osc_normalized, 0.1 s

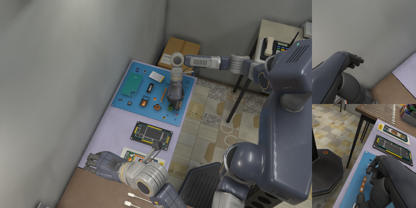R 416 -155 834, -28 -5 -96, -17 98 0, 31, tips 15 15 107, 16 78 108, 6 44 75, -10 40 66, -21 39 60. L 453 389 1157, 26 0 -97, -97 0 -26, 96, tips 15 12 123, 21 -106 124, 4 -106 125, -12 -107 122, -28 -104 102. Base. Camera 195 613 2029, 23 -50 -84, -88 -48 4

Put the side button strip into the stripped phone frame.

[0.000, 0.000, -0.019, 0.000, 0.000, 0.000, 0.35, 0.000, 0.000, 0.000, 0.000, 0.000, 0.000, 0.000, 0.000, 0.000, 0.000, 0.000, 0.000, 0.000, 0.000, 0.000, 0.000, 0.000, 0.000, 0.000, 0.000, 0.000, -1.00, 0.000, 0.000, 0.000, 0.000, 0.000, 0.000, 0.000, 0.000, 0.000, 0.000, 0.000, 0.000, 0.000, 0.000, 0.000, 0.000, 0.000, 0.000]
